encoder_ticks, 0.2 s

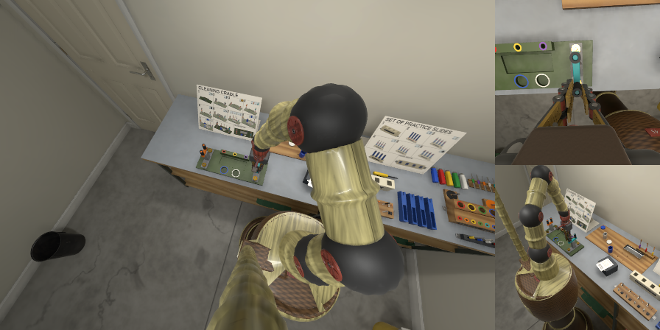R joints -37 9 44 105 1 22 33, 377 264 158, -1 0 -100, 4 -100 0, 17. Torso joints 409. Base. Camera 30 213 1016, 37 12 -92, 31 -95 0
1628,2150,2546,3243,2064,2302,2429,17,409,0,0,2048

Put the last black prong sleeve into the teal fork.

1629,2152,2547,3242,2063,2301,2429,34,409,0,0,2048
